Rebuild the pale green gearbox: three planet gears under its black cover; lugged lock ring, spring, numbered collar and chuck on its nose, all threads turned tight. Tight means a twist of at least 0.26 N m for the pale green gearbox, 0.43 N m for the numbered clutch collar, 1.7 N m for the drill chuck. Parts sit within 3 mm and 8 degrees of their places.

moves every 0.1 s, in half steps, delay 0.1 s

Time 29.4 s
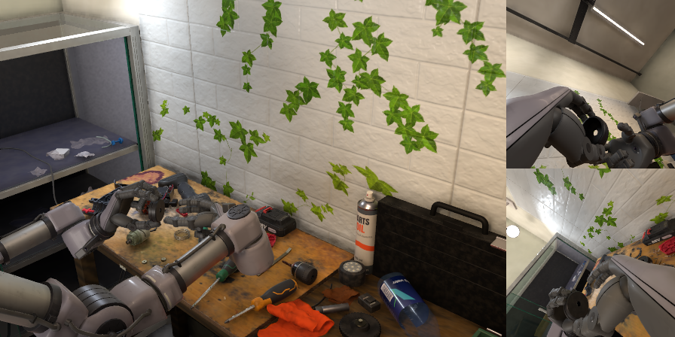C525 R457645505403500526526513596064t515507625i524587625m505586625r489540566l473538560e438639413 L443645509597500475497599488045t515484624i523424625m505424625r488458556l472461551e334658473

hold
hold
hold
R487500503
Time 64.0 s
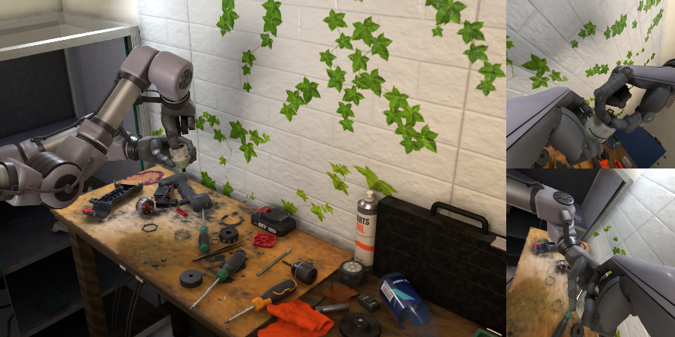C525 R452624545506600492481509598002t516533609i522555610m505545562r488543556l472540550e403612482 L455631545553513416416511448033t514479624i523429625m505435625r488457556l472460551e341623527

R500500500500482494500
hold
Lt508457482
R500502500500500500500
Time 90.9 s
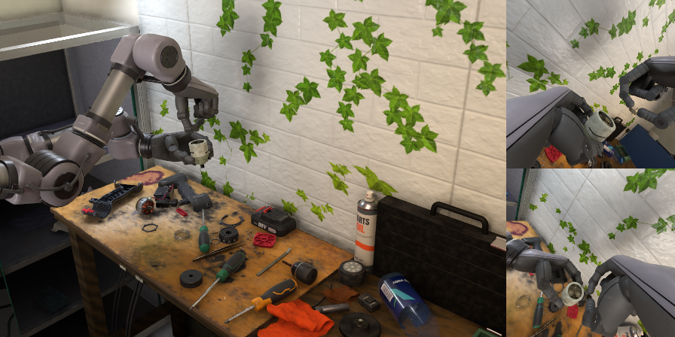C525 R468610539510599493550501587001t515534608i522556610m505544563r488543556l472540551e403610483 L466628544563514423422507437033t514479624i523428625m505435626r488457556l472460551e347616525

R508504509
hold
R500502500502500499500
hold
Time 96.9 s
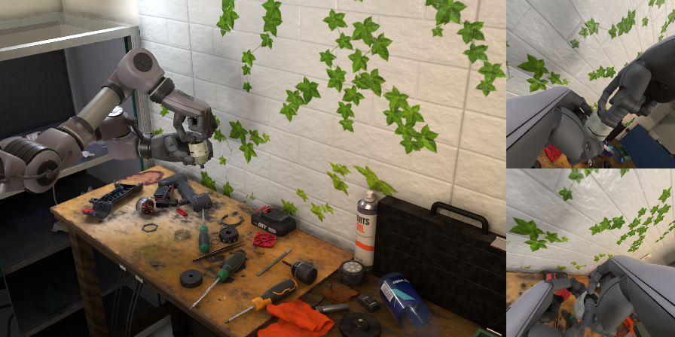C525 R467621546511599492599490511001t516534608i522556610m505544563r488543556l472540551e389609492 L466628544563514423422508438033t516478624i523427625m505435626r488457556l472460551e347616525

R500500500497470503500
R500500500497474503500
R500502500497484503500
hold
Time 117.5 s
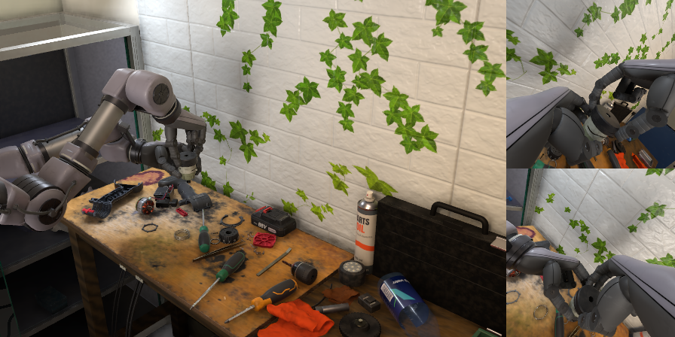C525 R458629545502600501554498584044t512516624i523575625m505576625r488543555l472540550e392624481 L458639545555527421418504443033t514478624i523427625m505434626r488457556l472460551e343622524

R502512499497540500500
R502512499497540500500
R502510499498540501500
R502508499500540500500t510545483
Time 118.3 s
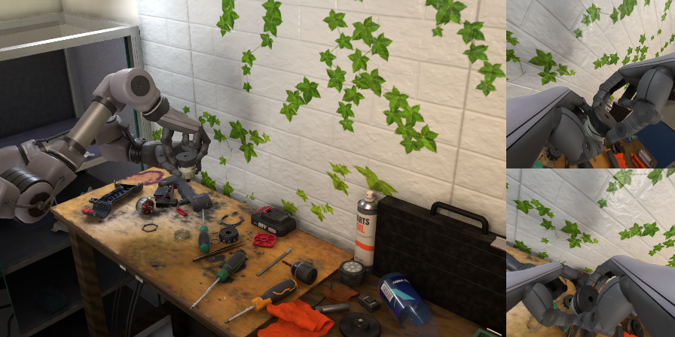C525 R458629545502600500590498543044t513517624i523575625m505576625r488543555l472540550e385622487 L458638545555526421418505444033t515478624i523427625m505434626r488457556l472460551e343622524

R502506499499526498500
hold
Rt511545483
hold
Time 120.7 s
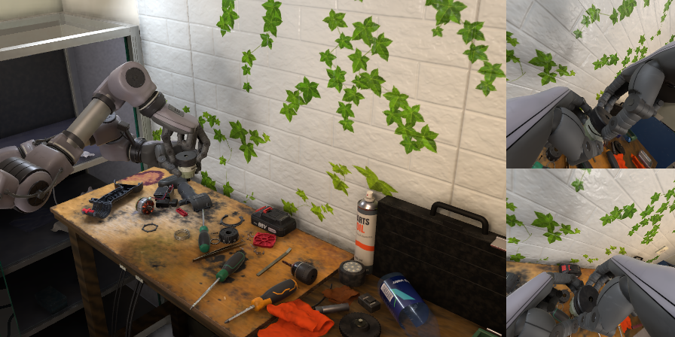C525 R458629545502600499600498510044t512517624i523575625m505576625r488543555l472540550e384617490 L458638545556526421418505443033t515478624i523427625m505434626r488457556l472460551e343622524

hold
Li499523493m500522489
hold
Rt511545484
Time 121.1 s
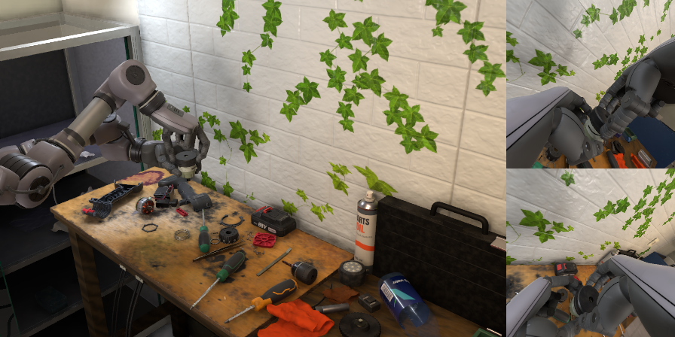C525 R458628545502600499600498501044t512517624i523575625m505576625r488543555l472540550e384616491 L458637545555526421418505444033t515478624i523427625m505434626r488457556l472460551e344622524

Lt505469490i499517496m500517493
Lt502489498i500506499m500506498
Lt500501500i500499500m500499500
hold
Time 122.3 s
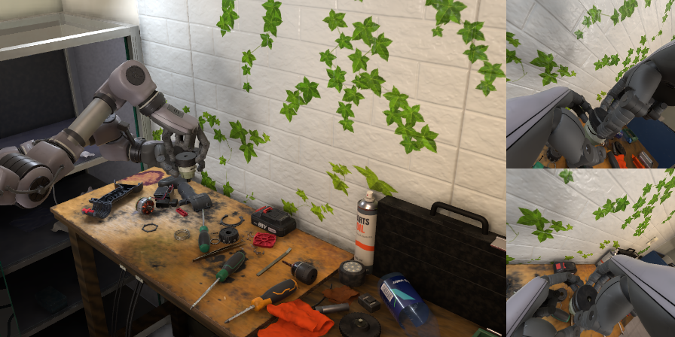C525 R458629544502600499600498500044t519516624i523575625m505575625r488543555l472540550e384616491 L458637545556526422418505443056t515488624i524415625m505419625r489459562l473462555e343623524

Rt502545483 Li500502500
Li500503500
Li500503500
hold
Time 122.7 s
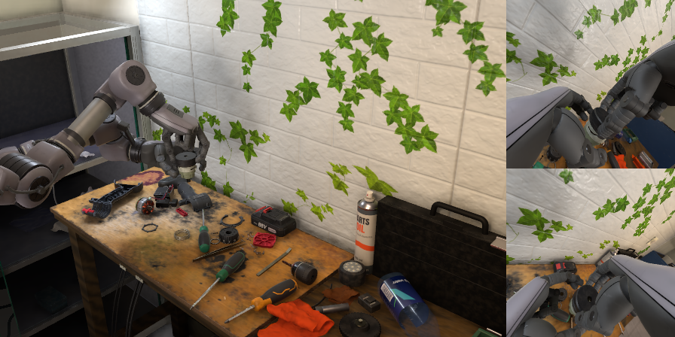C525 R458629544502600499600498500044t517516624i523575625m505575625r488543555l472540550e384616491 L458638545556526422418505443060t515490624i524415625m505416625r489460565l473462559e343623524

hold
R500490500 L492498512t500496500i500503500m500503500
R497482500501500502500t503545484i499478495 L483494526t500494500i500502500m500502500
R490484501508496506500 L475494538t501484499i499507500m500507499r500500498l500500498
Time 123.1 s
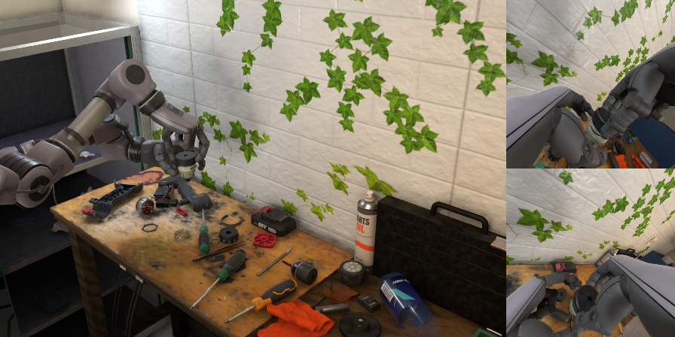C525 R458628544501600499600499500044t517516624i523575625m505575625r488543555l472540550e384616491 L457637547557526422418505443056t515488624i524418625m505418625r489460565l473462559e343623524

R480496502516492510500 L469496543t500499500i500501500m500501500r500500501l500501500
R472506498522490513500 L456508547502494499500r500500501
R465510496526488517500 L446526547505486496500t499507501
R462512496529486517500 L437546547506478495500
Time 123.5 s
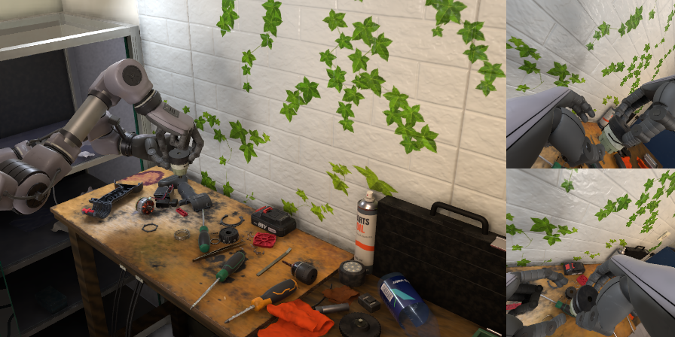C525 R453627545493599512600506506044t516516624i523575626m505575625r488543555l472540550e382619490 L449638557559527424420506440050t515485624i523420625m505420625r489460566l473463559e339627527

R462512496530486519500 L432556546506472492500
R462512499530486519500 L427560548506470492500
R462514499529486517500 L429560546506472492500
R465514499531486518500 L426560546506472492500
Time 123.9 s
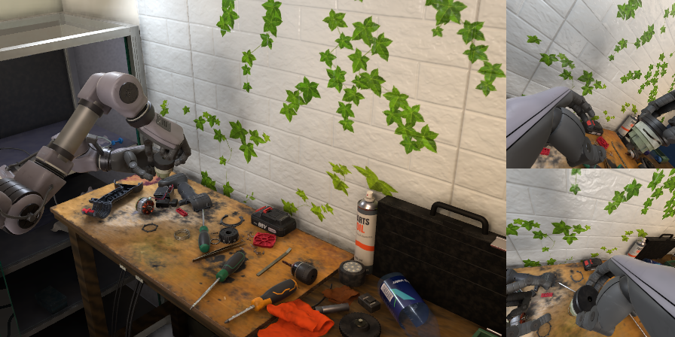C525 R444630545478592531597517519044t515516624i523575626m505575625r488543555l472540550e379627485 L435650567575527439434513426052t515487625i524420625m505419625r489460566l473463559e326642522

R465514499531486518500 L422556542508472491500
R463514498529486517500 L417548533508472491500
R462516499530486519500 L409540527506474492500
R463516500530486519500 L401530518506478492500
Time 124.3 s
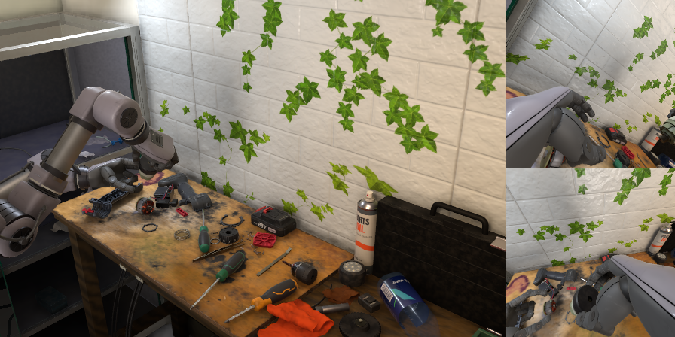C525 R435633545462579548591524534044t515516624i523575626m505575625r488543555l472540550e376636478 L417661576587525458452521415052t515487625i524420625m505419625r489460566l473463559e311653517

R463516500530486519500 L397520507505482490500
R463514500530486519500 L401504493501488489500
R462516499531486518500 L406486478497496484500
R462516502531486518500 L426466464490508482500
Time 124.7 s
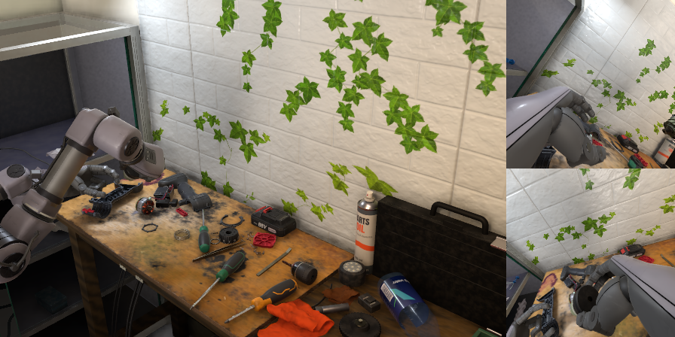C525 R426635546446561558583527549044t515516624i523575626m505575625r488543555l472540550e375644469 L396663577593519469465526410052t515487625i524420625m505419625r489460566l473463559e292661509

R462518502530486519500 L449450457486520481500
R464516502530486519500 L479446457484526482500
R466516503531486518500 L498446462484530485500
R464516502531486518500 L507452465485528486500
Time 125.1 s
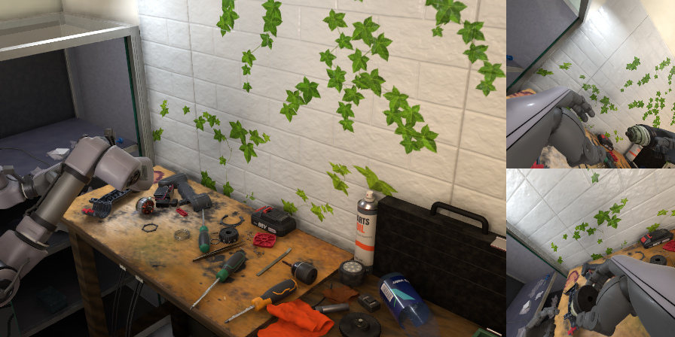C525 R417638546433539563574525563044t515516624i523575626m505576625r488543555l472540550e372652459 L386653567589504455455522413052t515487625i524420625m505419625r489460566l473463559e278663508

R463516503530486519500 L505460472488524489500
R466516503529488517500 L504472480491518492500
R470514502523488514500 L502482487493512495500
R479510503518492511500 L502490493
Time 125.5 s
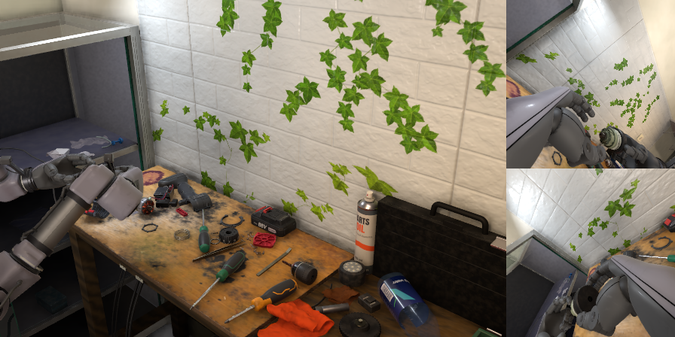C525 R409641547423516562564519575044t514516624i523575626m505576625r488543555l472540550e370657450 L387645561581493442444519420052t515487625i524420625m505419625r489460566l473463559e278662511

R487506501512496508500 L502496499500502500500
R494504500505498503500
hold
hold
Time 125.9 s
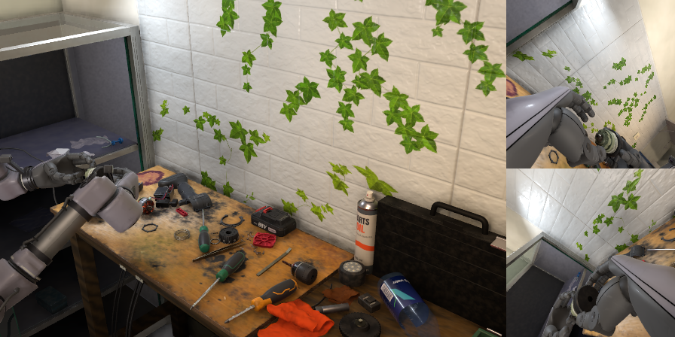C525 R406642547421508560561516578044t514516624i523575626m505576625r488543555l472540550e369658446 L387644561580493440442519420052t515487625i524420625m505419625r489460566l473463559e278662512

hold
L511500491497500497500t500497500i500502500m500502500
L520502483496498495500t500496500i500501500m500501500
L527502476495496494500t501488498i500505499m500505499r500500498l500499499
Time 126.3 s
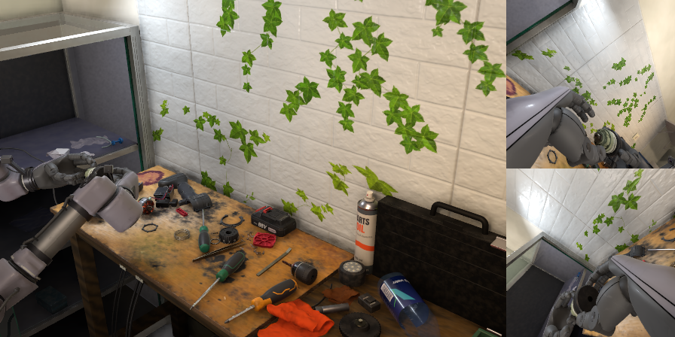C525 R406642547421508560561516578044t514516624i523575626m505576625r488543555l472540550e369658447 L388644560580491441443519420050t515485625i523421625m505420625r489460566l473463559e279662511

L529502475495496494500t500499500i500502500m500502500r500500501l500499500
L526502478496498495500r500500501l500500501
L522502483496498495500r500500501
L513500491t500502500
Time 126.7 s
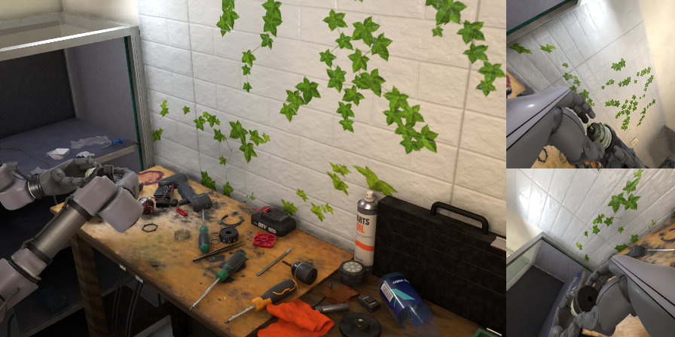C525 R406642547421508560561516578044t514516624i523575626m505576625r488543555l472540550e369658447 L394644555581486443445518418045t515482625i523423625m505423625r489460566l473462559e285663504

hold
hold
hold
Lt500496500i500504500m500503500
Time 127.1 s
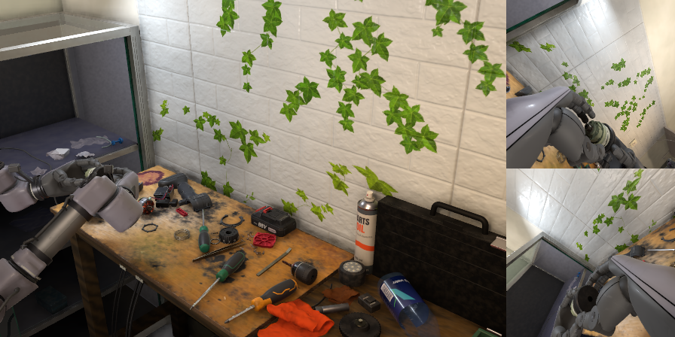C525 R406642547421508560561516578044t514516624i523575626m505576625r488543555l472540550e369658447 L395644554581484443446518418046t515483625i523423625m505423625r489460566l473463560e287663502

Lt500495500i500505500m500505500
Lt500495500i500505500
L500500500t500495500i500505500m500505500
Lt500496500i500505500m500505500
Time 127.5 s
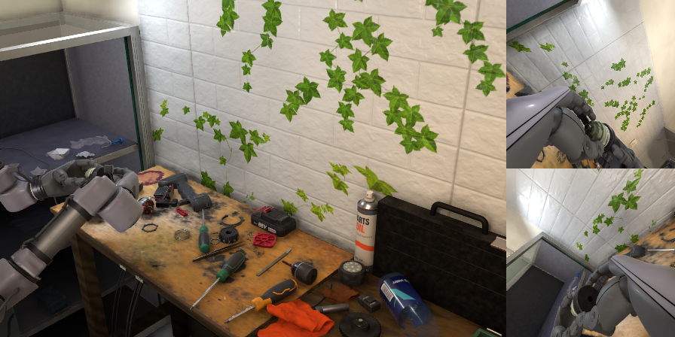C525 R406642547421508560561516578044t514516624i523575626m505576625r488543555l472540550e369658447 L395644554581484443446518418036t515479625i523428625m505427625r489460566l473463560e287663502

Lt500495500i500505500m500505500
Lt500495500i499505500m500499500
Lt500498500i500500499m500499500
Lt501486496i499507498m500508498r500500498l500500499
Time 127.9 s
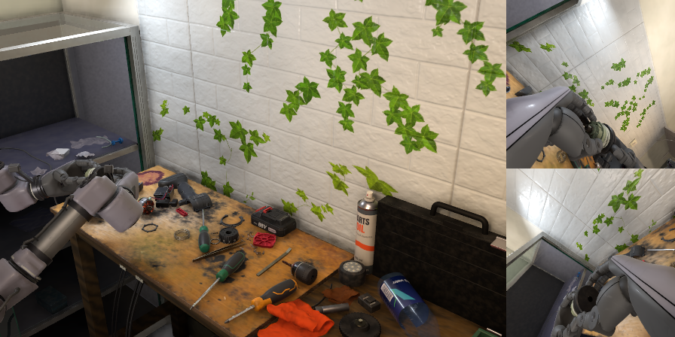C525 R406642547421508560561516578044t514516624i523575626m505575625r488543555l472540550e369658447 L395644554581484443446518418029t515475625i522432626m505430625r489460566l473463560e287663502

Lt503475491i499514496m500514495r500500497l500500497
Lt502477493m500512496r500500497
Lt503475491i499515496m500515495r500500497l500500497
Li499514496r500500497l500500498
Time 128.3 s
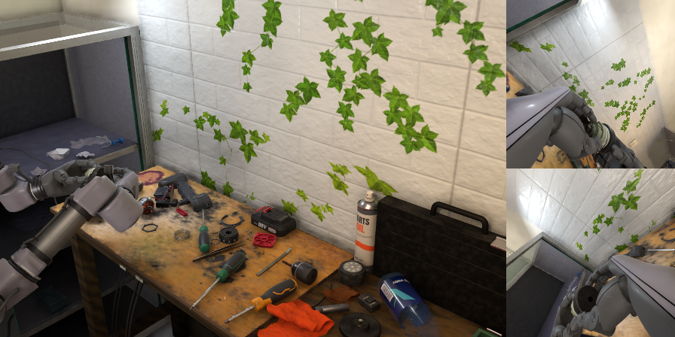C525 R406642547421508560561516578044t514516624i523575626m505575625r488543555l472540550e369658447 L395644554581485444446518418026t515473624i522433625m505430625r489460563l473463557e287663502

Lr500500497l500500498
Rt507545484 Lr500500497l500500498
Rt504524495i499489498m500488497
Rt499500500i500499500m500499500 Lr500499497l500499498
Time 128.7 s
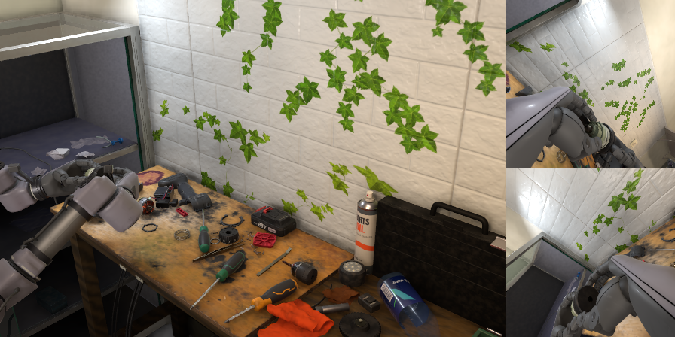C525 R406642547421508560561516578044t514516624i523575626m505575625r488543555l472540550e369658447 L395644554581485444446518418026t515472624i522433625m505431626r489460559l473463554e287663502

Rt499500500i500501500m500501500
Rt500500499
Rt501501500i500501500m500501500 Lr500499499l500499498
Rt501500500i500501500m500501500
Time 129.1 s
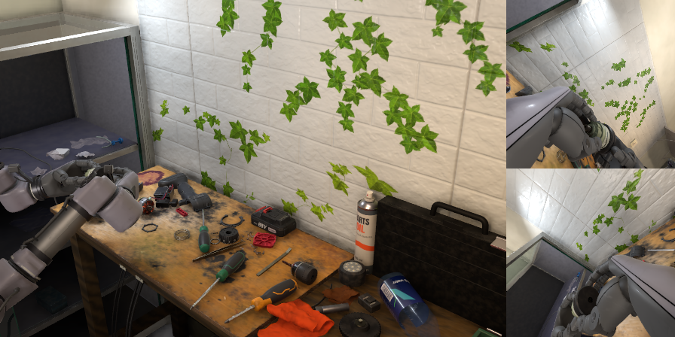C525 R406642547421508560561516578049t513513624i523576626m505577625r488543555l472540550e369658447 L395644554581485444446518418026t515472624i522433625m505431626r488459557l473462553e287663502

Rt501497500i500505500m500505500
Rt502494500i501507500m500509500r500498505l500499504 Lm500515494r500499499l500499499
Rt502493500i501509500m500510500r500499505l501498506
Rt501495500i501507500m500508500r500499505l501498506
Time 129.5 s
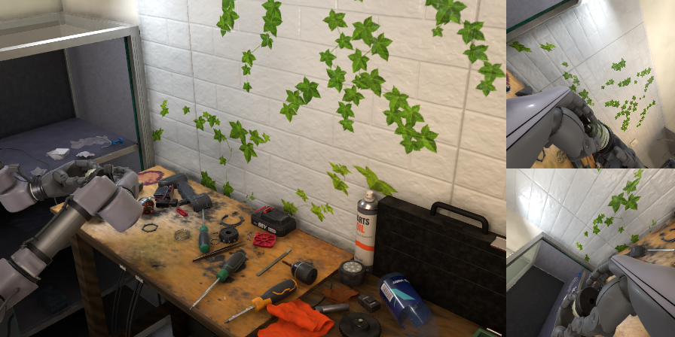C525 R406642547421508560561516578060t514509624i524582626m505584625r488542558l472539553e369658447 L395644554581485443446518418025t514472624i522433625m505430626r488458556l472460551e287663502

Rt500498500m500503500r500499505l500499504
Rm500499500r500499505l500500503
Rt500501500r500499504l500500502
Ri500500499
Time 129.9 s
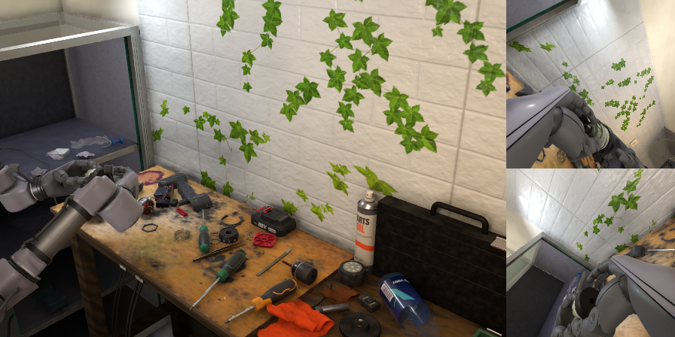C525 R406642547421508560561516578068t515505624i524588626m505588625r489541565l473538558e369658447 L395644554581485443446518418025t514472624i522434625m505431626r488457555l472460550e287663502

hold
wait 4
R498502501
hold
hold
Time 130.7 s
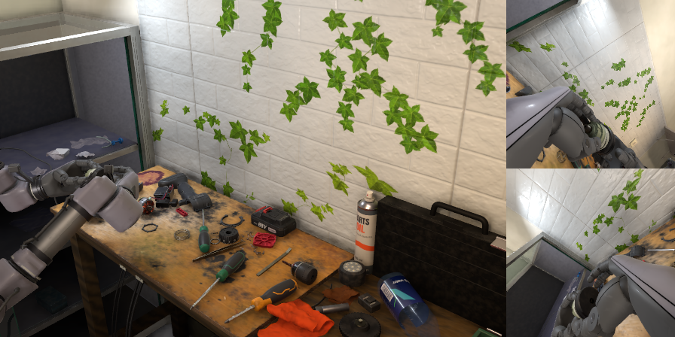C525 R406642547421508560561516578067t515506624i524588625m505588625r489540566l473538559e369658447 L395644554581485443446518418025t514472624i522434625m505431626r488457555l472460550e287663502

hold
B500498499
B502492497
R502500499500498500500 B504483495
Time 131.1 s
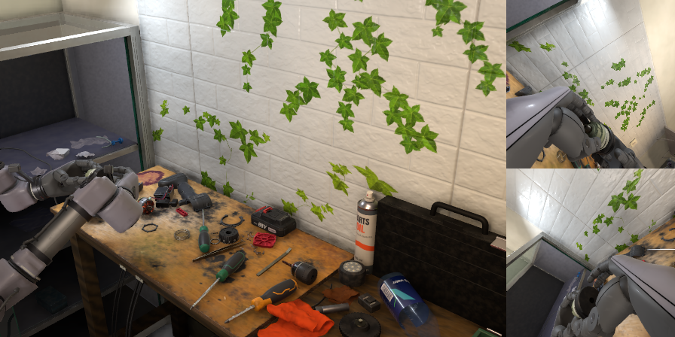C525 R406642547421508560561516578067t515506624i524588625m505588625r489540566l473538559e369658446 L396644554581485443446518418025t514472624i522434625m505431626r488457555l472460550e287663502

B506474492
B508466489
R503498497 Lt505476492m500516493 B510459486
B511452484
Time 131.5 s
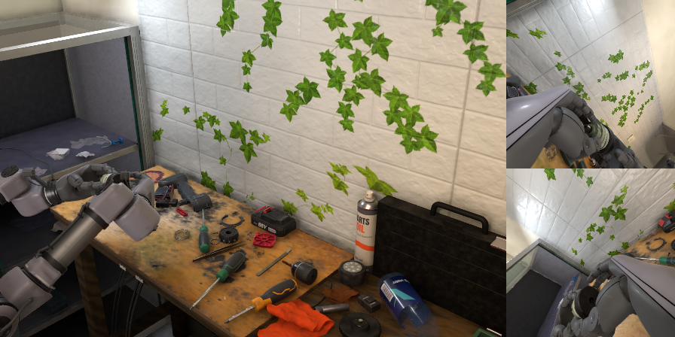C525 R420642537422508562562516577067t515506624i524588625m505588625r489540566l473538559e379658440 L409644545579485441443518419025t514472624i522434625m505431626r488457555l472460550e297663497

B512446482
B513441480
B514437479
B515435478
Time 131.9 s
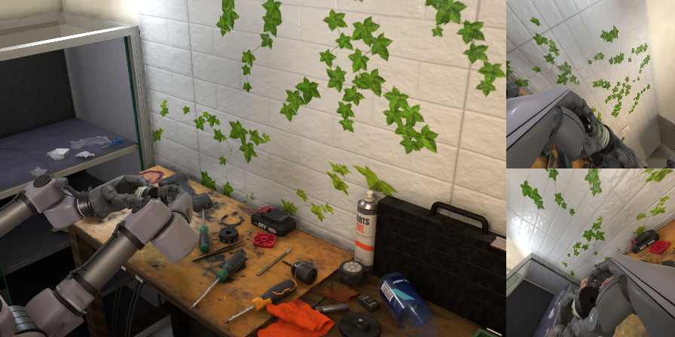C525 R446642518425508566567516573067t515506624i524588625m505588625r489540566l473538559e398658423 L436644525576485437439518423025t515472624i522434625m505431625r488457555l472460550e320663485

B516432477
B515433477
B515433477
B515433477
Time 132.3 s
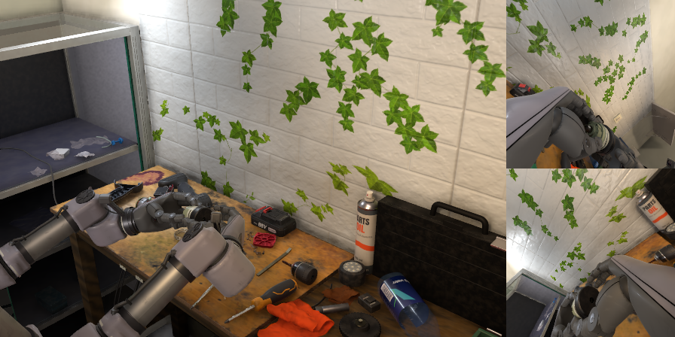C525 R476642492430508571571516568067t515506624i524588625m505588625r489540566l473538559e421658401 L466644501571485432434518427025t515472624i522434625m505431625r488457555l472460550e347663468

B514437479
B513439480
B512446482
B511452484
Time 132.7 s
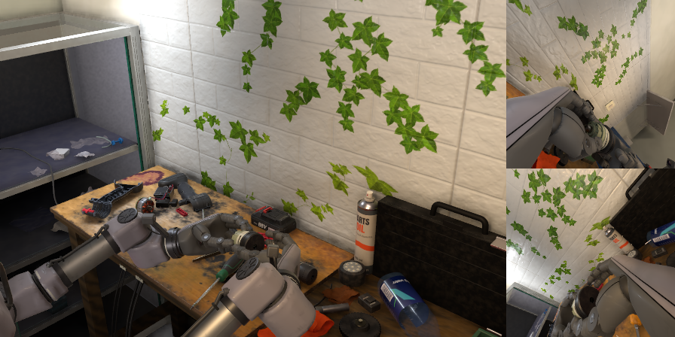C525 R502642466435508575576516564067t515506624i524588625m505588625r489540566l473538559e442658379 L493644475567484427429518432025t515472624i522434625m505431625r488457555l472460550e373663450

B510459486
B508466489
B506475491
B504483494
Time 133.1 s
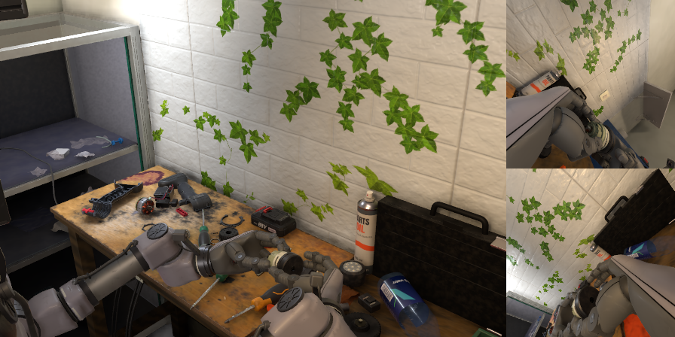C525 R517642449438508578578516560067t515506624i524588625m505588625r489540566l473538559e455658363 L509644458564484425427518434025t515472624i522434625m505431625r488457555l472460550e389663437

B502492497
hold
hold
B500500500
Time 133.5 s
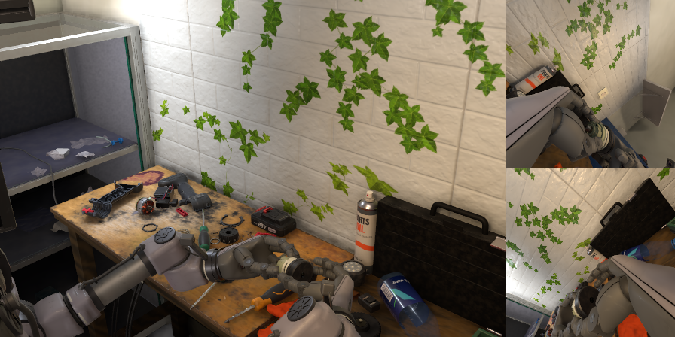C525 R519642446439508579579516560067t515506624i524588625m505588625r489540566l473538559e458658359 L511644455563485424426518435025t515472624i522434625m505431625r488457555l472460550e393663434

Rt500498500i500502501m500501500r500500501
Rt500493501i501508502m500505501r500498512l500499504
Rt500487500i501513500m500512500r500510538l501500524 Lt502475491
Rt500485499i501512499m500515500r498538552l496522545
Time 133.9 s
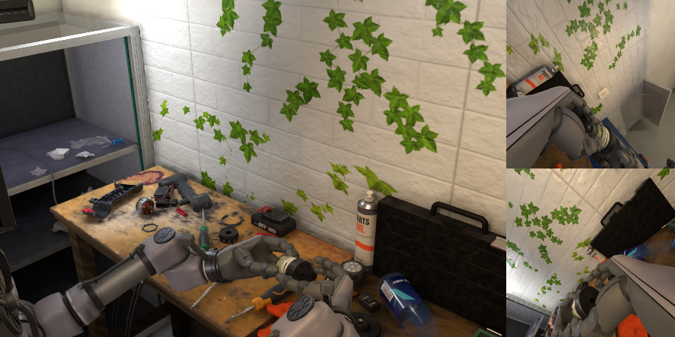C525 R519642446439508579579516560077t515501625i525594627m505591626r489538575l473537562e458658359 L511644455563485424426518435025t515472624i522434625m505431625r488457555l472460550e393663434

Rt500489498i501509498m500513499r495563539l490552541
Rr495554515l488557519
Rr496541501l492538499 Lt506475492i499512496
Rr499514498l496518494
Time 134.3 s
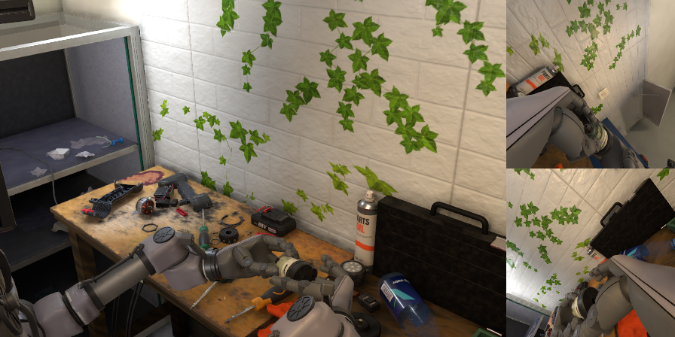C525 R519642446439508579579516560096t515488623i526605624m505606625r484600623l463590608e458658358 L511644456563485424426518435025t513473624i522434625m505430625r488457555l472460550e393663434

Rr500503500l498508496
hold
Rr500498500 L497500505
Rr500499500 L491502514
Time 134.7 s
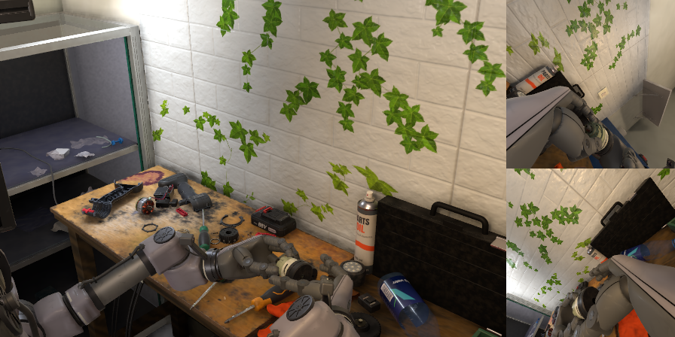C525 R519642446439508579579516560096t515488623i526605624m505606625r484607622l460602603e458658359 L511644455563485424426518435026t515473624i522434625m505431625r488457555l472460550e393663434

L483504520
L477504525503502500500
L471500525510504502500
L466496525518508505500
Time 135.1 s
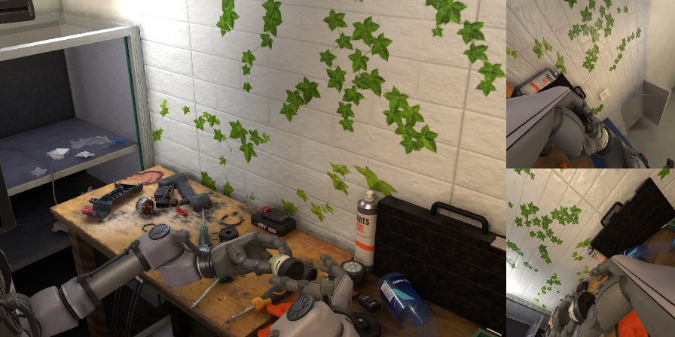C525 R519642446439508579579516560096t515488623i526605624m505606625r484607622l460602603e458658359 L507645460563486423425519436026t515473624i522434625m505431625r488457555l472460550e389663439

L460492521525512507500
L456490523531514508500t504473490i499512496
L456488525531514508500t504469488i499514495m500518492
L459488526531516508500t505466486i499516495m500519492
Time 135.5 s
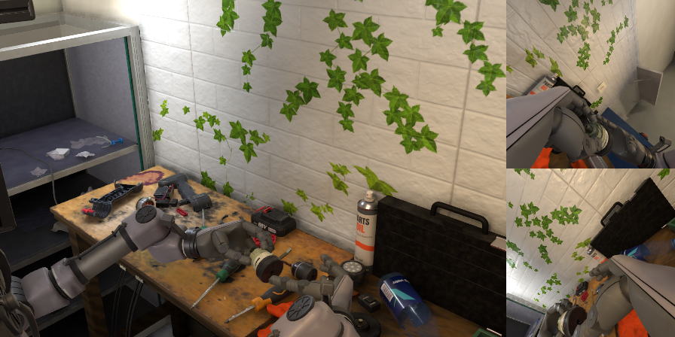C525 R519642446439508579579516560096t515488623i526605624m505606625r484607622l460602603e458658359 L498644464556506417419526447025t515473624i522434625m505431625r488457555l472460550e381662450

L464488526533516508500t505464485i499517494m500520491
L470486526533516508500
L477484528533516508500
L483484529533516508500t505467486i499516494
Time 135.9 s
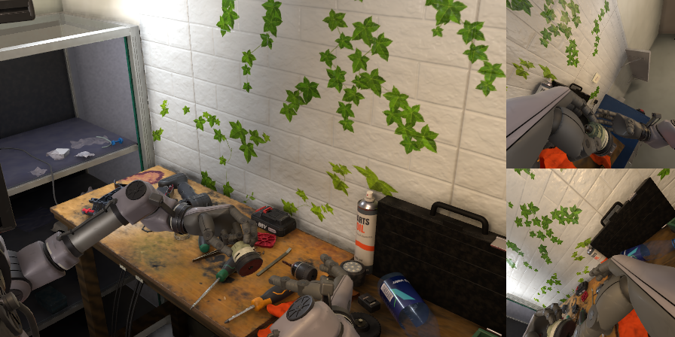C525 R519642446439508579579516560096t515488623i526605624m505606625r484607622l460602603e458658359 L490643470545530416412531464025t514472624i522435625m505431625r488457555l472460550e376657465

R503500497 L491484529532514509500t506466486
R509500492 L497484530532516509500t506465485i499517494
R510500505500496500500 L502484530532516509500
R502504533500492500500 L505482530533516508500
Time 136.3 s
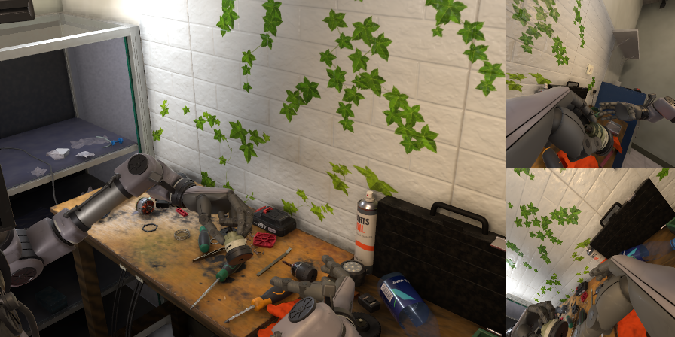C525 R520642445438508578578516560096t515488623i526605624m505606625r484607622l460602603e459658358 L487641476532553421407531483025t515472624i522435625m505431625r488457555l472460550e379652476

R492510563500488500500 L506482532533514508500
R484514585500484500500 L504484531533514508500
R482516598500482500500 L506486532532514509500
R482516606500482500500 L514486531532516509500
